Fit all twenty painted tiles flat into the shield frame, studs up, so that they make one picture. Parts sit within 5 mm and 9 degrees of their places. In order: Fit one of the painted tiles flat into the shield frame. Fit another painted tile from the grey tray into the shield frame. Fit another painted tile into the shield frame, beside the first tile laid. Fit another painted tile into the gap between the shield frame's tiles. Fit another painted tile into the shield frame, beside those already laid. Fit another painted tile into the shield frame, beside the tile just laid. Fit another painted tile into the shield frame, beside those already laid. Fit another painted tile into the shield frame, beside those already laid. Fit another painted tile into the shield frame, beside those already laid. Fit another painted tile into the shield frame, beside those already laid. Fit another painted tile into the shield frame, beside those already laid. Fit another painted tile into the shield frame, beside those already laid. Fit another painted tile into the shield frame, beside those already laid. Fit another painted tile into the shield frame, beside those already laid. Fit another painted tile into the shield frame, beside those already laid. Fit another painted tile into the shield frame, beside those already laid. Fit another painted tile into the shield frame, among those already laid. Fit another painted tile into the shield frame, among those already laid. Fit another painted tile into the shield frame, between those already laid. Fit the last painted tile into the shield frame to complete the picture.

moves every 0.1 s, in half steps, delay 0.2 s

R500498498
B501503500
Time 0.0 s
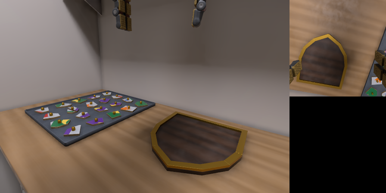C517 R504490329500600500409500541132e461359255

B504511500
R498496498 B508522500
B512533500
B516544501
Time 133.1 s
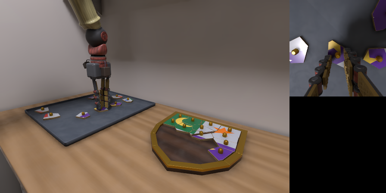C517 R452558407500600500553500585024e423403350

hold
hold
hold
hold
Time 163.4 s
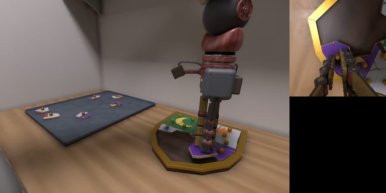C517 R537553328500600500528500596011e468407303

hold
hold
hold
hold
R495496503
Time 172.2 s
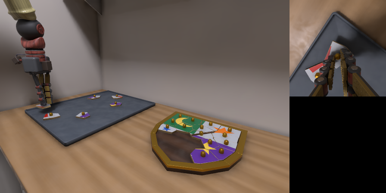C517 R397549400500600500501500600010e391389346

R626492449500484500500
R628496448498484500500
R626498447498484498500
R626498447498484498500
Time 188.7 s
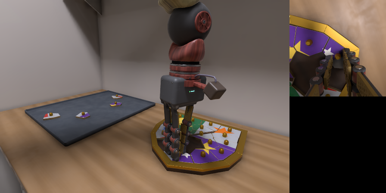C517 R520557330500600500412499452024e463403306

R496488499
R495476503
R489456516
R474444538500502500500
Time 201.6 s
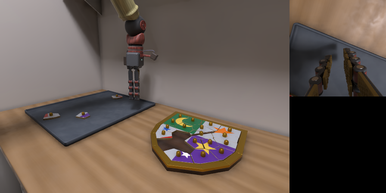C517 R485546415500600499475499403024e437410351

R423498611
R426502608502498500500
R431508601502498500500
R444522581
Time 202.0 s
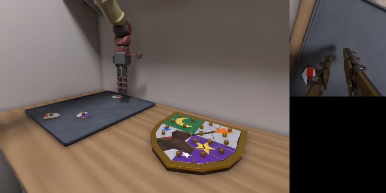C517 R469547439500600499476499403024e428418362

R458528559502498500500
R478524530
R491514515
hold
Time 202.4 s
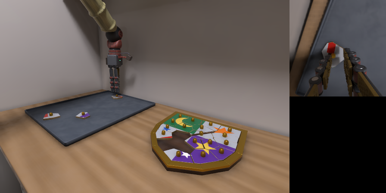C517 R458552454500600499478499403024e423429370

hold
R501496496
hold
hold
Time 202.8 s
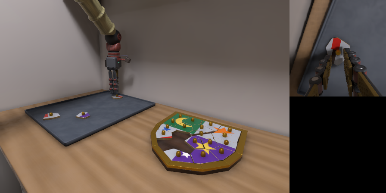C517 R458553456500600500478500403024e423430370

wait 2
R503496494
R503496493
R503496494
hold
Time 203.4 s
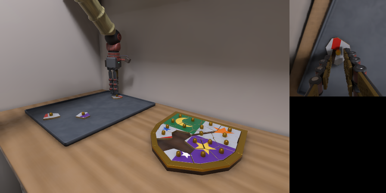C517 R458553455500600500478500403024e423430370

hold
hold
R501502496
R501508496500498500500
R501514496
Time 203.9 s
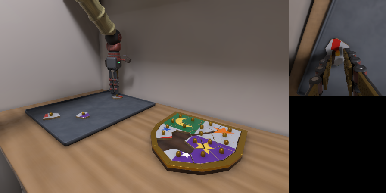C517 R458553455500600500478500403024e424430370

R501516496
R501514496
R501508496502500500476
hold
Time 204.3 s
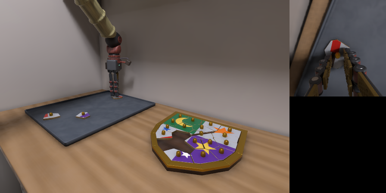C517 R458557455500600499479499402024e424433371

R501498496
R500496498
hold
hold
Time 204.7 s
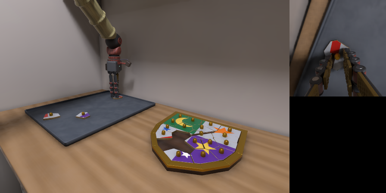C517 R458558455500600500479500402017e424433371

hold
hold
hold
hold
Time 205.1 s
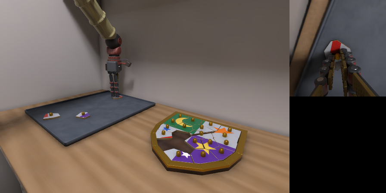C517 R458558455500600500479500402010e424433371

hold
R501488496
R501478494500502500500
R512458482500510500500
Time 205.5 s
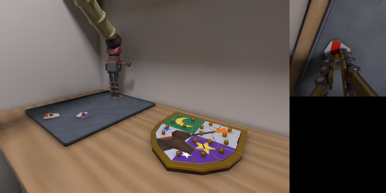C517 R458558455500600500479500402010e424433371

R524446462500522500500
R544448431500542500500
R562464404498560502500
R575482388498572502500
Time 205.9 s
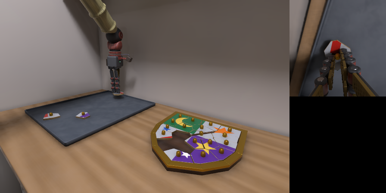C517 R463549449500600501464501407010e426422366

R578492383498578502500
R578496383498578500500
R578496383498578500500
R578496383498578500500
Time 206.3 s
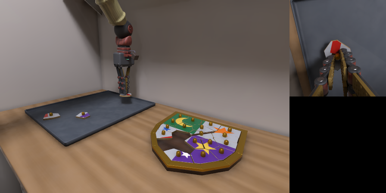C517 R478547426499600500422500438010e434412354

R578498381498580500500
R578496383498578498500
R578496383498578498500
R578496383498578500500
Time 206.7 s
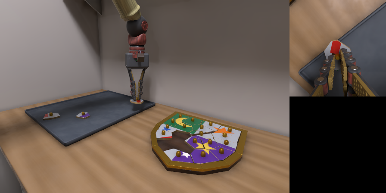C517 R495547402499600501401499489010e444406342

R576496382498578500500
R576498382498578500500
R576498384498578498500
R575500388498576500500
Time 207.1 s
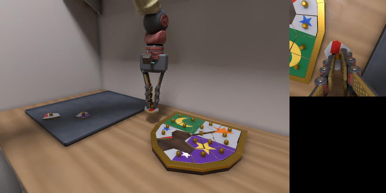C517 R511547379499600500410499543010e453404330

R569506395498572500500
R558516413498560500500
R542526433498546498500
R524524460498528498500
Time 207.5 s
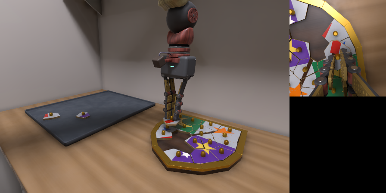C517 R526549358499600500441499581010e461406319

R510516480498514498500
hold
hold
hold
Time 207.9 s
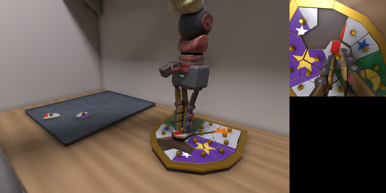C517 R529554352500600500453500588011e464408316

hold
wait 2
R496496501
R494496501
R494496501
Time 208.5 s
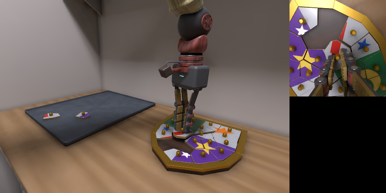C517 R529553352500600500453500588011e464408316

hold
R498496500
hold
hold
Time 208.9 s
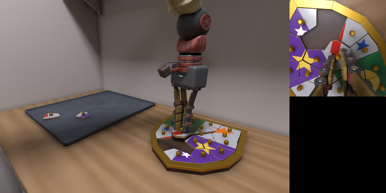C517 R529554352500600500453500588011e464408317

R498498500
R498500500502498500500
R498504500
R498508500
R496510499
R496508499
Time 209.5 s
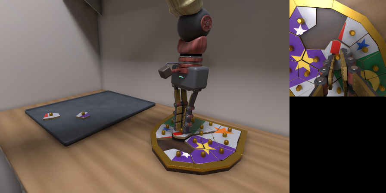C517 R529555353500600500452499588011e465409317

R496506499
R498508500
R498508500500500500500
R498508500
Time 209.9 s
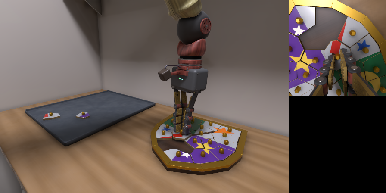C517 R529556353500600500452500588011e465410317

hold
hold
hold
R498504498
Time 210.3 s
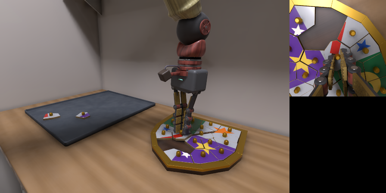C517 R529556353500600500452500588010e465411317

R498498498
R498490498
R496482497
R494480497
R493484497
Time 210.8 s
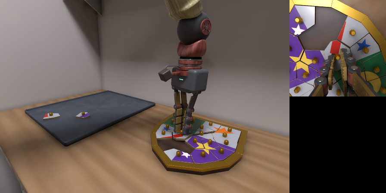C517 R529555353500600500452500588010e465410317

hold
hold
hold
R498498500500502500500
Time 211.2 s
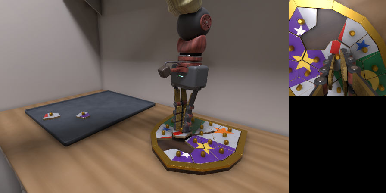C517 R529553352500600500452500588011e464408317

R498500498
R498504498
R498508500
R496510499
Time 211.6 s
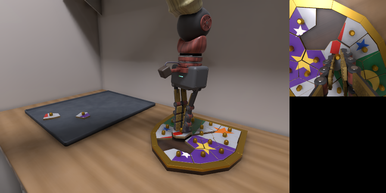C517 R529554352500600500453500588011e464409317

R496508499
R498504500
R498506500
R498506500
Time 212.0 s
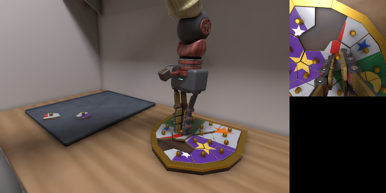C517 R529556353500600500453500588011e465410317

R498506500
R498506500
hold
hold
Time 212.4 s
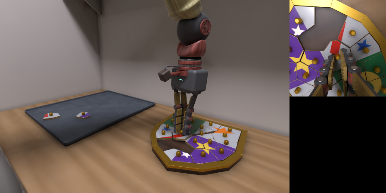C517 R529556353500600499453500588011e465411317

hold
R496502499
R496498499
R494498499
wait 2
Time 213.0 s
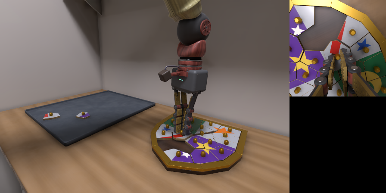C517 R529556353500600500453500588011e465411317

R494500499
R494502499
R494504499
hold
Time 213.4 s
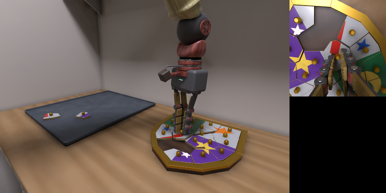C517 R529556353500600500453500588011e465410317

hold
hold
hold
hold
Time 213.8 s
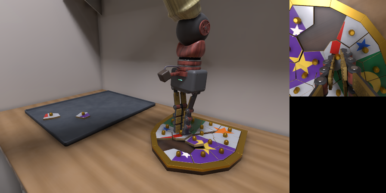C517 R529556353500600500453500588011e465411318

hold
hold
hold
R495500495
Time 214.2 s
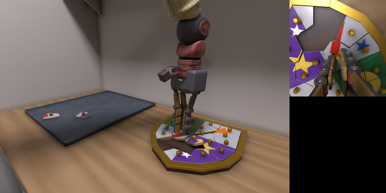C517 R529556353500600500453500588011e465411318

R497498495
R497494495
R494492497
R494486497
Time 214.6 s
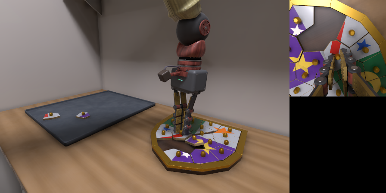C517 R529556353500600500453500588011e465410317

R496484499
R498486500
hold
hold
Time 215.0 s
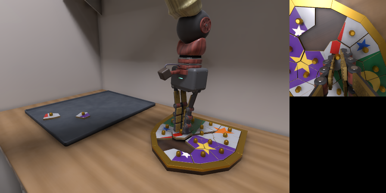C517 R529554353500600500453500588011e464409317

R498498500
R498500500500502500500
R498502500
R498504498
R496504497
